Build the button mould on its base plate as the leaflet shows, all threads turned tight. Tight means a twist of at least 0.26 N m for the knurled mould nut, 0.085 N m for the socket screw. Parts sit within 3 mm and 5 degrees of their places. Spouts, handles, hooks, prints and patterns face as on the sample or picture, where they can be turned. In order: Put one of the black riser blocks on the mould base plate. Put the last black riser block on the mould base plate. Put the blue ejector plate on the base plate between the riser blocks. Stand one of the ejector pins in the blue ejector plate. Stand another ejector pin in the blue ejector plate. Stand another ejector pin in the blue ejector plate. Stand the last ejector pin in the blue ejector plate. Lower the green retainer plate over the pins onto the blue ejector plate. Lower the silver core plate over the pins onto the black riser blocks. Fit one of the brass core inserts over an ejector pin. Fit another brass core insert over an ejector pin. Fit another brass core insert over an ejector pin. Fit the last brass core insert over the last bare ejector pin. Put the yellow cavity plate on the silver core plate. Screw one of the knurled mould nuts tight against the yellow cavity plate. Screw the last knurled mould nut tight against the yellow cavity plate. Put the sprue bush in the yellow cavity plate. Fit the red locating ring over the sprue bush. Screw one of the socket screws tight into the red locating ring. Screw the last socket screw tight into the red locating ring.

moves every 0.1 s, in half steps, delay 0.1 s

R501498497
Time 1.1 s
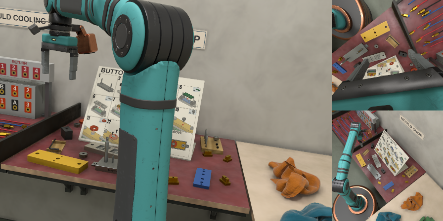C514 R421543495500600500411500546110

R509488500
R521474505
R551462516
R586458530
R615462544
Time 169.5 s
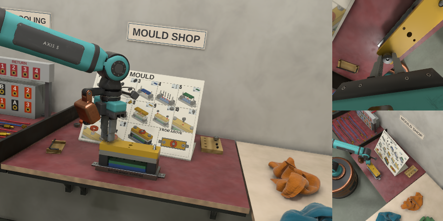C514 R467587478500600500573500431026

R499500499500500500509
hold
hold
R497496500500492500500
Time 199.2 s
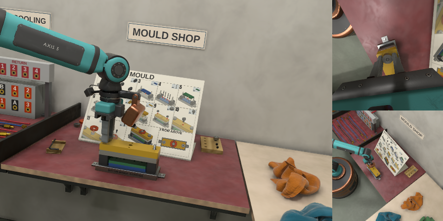C514 R467588478500600500533500594027

R499496498500612500500
R499496498500596500500
R497498500500588500500
R497498501500586500500
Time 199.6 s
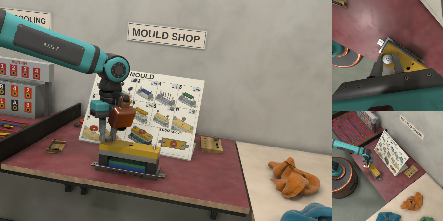C514 R467588478500600500586500551027

R498498499500586500500
R498498499500586500500
R498498499500584500500
R498498500500564500500
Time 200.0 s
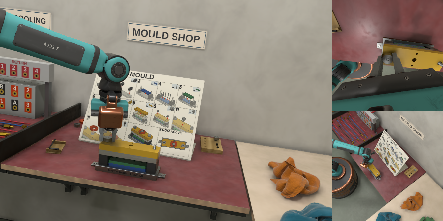C514 R467588478500600500599500517027

hold
hold
hold
hold
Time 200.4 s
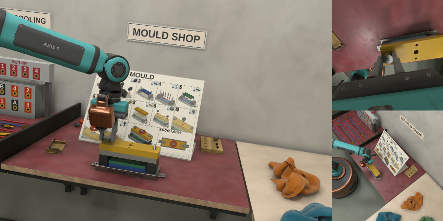C514 R467588478500600500599500490027

hold
R498498498500502500522
hold
hold
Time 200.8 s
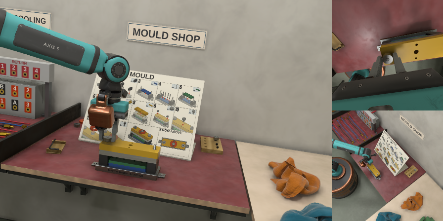C514 R467588478500600500599500489041

hold
R498494500
R498474500
R498450500
R498412498
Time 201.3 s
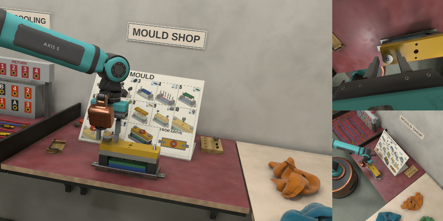C514 R467587478500600500599500489048

R498380498
R498358498
R498346500
R498340500
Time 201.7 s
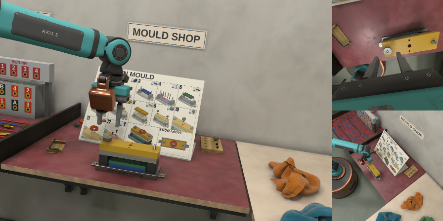C514 R467572478500600500599500489048

R494340503500496500500
R486344520500484500500
R474356541500470500500
R457386574500446500500
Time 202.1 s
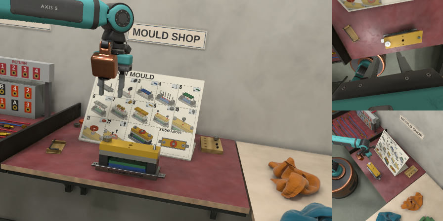C514 R467548478500600500600500490048

R442418601500426500500
R431452623500410500500
R423476634500402500500
R421490637502400500500
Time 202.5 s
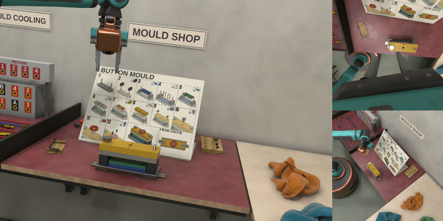C514 R460533491500600500597500523048

R420496639502398501500
R421498639502398501500
R420498642502398501500
R420500642501398501500
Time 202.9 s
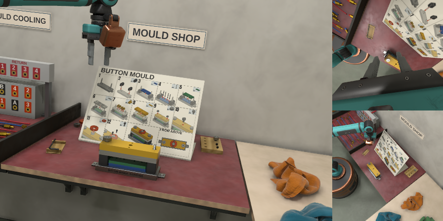C514 R449532512500600500572500569048

R420500641501398502500
R421500641500398500500
R421500641500398500500
R421500642502398499500
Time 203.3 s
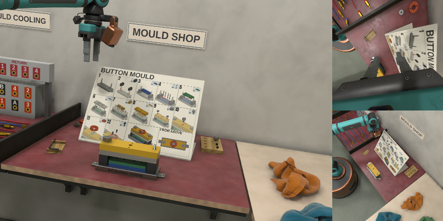C514 R437532534500600499527500596048

R421504640502398502500
R422522636502400502500
R429544626502408502500
R443580603500426500500
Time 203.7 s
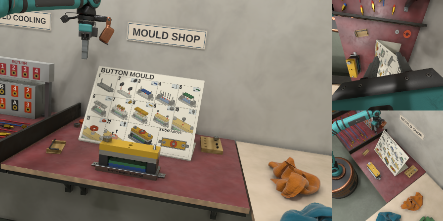C514 R424534558500600500468500595048

R459610574500446500500
R476630541502468501500
R487634520
R495632504502494501500
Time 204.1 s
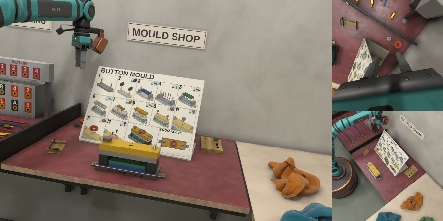C514 R418547569501600499443501582048

R498628499
R500630497
R500628497
R500628497
